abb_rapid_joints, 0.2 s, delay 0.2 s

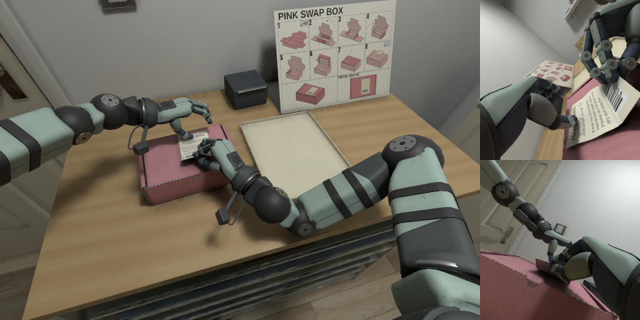R joints 91 38 49 129 -71 42 -110, 502 -17 102, 64 63 -44, 58 -1 82, 0, tips 13 33 104, 18 39 104, 3 42 105, -10 40 100. L joints 112 25 54 78 -8 -29 -73, 592 -30 102, 12 -48 -87, -24 84 -49, 48, tips 13 -10 104, 18 -71 105, 3 -71 105, -11 -71 102. Torso joints 625. Base. Head -14 49. Camera 129 -19 496, 64 -16 -75, -25 -97 0
T_ROB_R: MoveAbsJ [91.2,38.0,48.7,129.0,-70.8,42.4,-110.0], vmax, fine, tool0;
T_ROB_R: g_MoveTo 0.0;
T_ROB_R: Set_thumb [13.2,32.6,103.8];
T_ROB_R: Set_index [17.6,39.1,104.5];
T_ROB_R: Set_middle [3.4,42.0,104.5];
T_ROB_R: Set_ring [-10.2,40.2,100.4];
T_ROB_L: MoveAbsJ [112.3,24.5,54.0,78.3,-7.8,-29.1,-73.1], vmax, fine, tool0;
T_ROB_L: g_MoveTo 47.8;
T_ROB_L: Set_thumb [12.6,-10.4,104.4];
T_ROB_L: Set_index [18.0,-70.7,105.0];
T_ROB_L: Set_middle [3.5,-70.9,105.3];
T_ROB_L: Set_ring [-10.5,-70.9,102.3];
Set_torso [625.5];
Set_base [0.0,0.0,0.0];
Set_head [-14.3,48.7];

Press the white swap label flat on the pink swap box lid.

T_ROB_R: MoveAbsJ [95.6,41.5,45.5,128.1,-63.7,36.7,-100.6], vmax, fine, tool0;
T_ROB_R: Set_thumb [17.2,57.6,91.8];
T_ROB_R: Set_index [14.6,15.1,89.5];
T_ROB_R: Set_middle [3.4,40.0,103.5];
T_ROB_R: Set_ring [-10.1,37.9,99.2];
T_ROB_L: MoveAbsJ [111.8,24.5,54.0,78.2,-8.0,-29.0,-73.3], vmax, fine, tool0;
T_ROB_L: g_MoveTo 53.7;
T_ROB_L: Set_thumb [12.6,-4.3,104.4];
T_ROB_L: Set_index [18.0,-70.8,105.0];
T_ROB_L: Set_middle [2.7,-70.6,105.3];
T_ROB_L: Set_ring [-10.5,-70.7,102.3];
Set_base [-0.1,0.0,0.0];
Set_head [-14.2,48.7];
